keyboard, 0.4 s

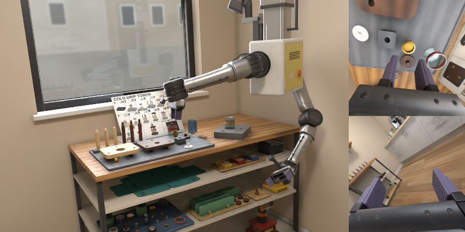R 461 662 1499, -57 -5 -82, -72 52 46, 94. L -16 394 1842, -11 99 -6, -45 0 89, 37. Base. Camera 1344, -1 21 98, 100 6 0

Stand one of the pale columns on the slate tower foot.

B 67 -28 0.0
